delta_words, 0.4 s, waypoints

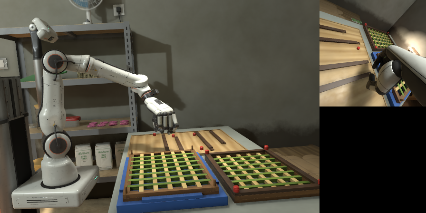R 10 316 1230, 1 100 -1, 77 -1 -64, 10, tips 24 44 154, 25 89 157, 9 62 105, -14 57 94, -30 55 84. Base. Camera 1171, -1 14 99, 100 6 0

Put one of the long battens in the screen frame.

R down 18 away 117 ccw 28 open 1t500500500i500500500m500500500r500500500l500500499 B500500500
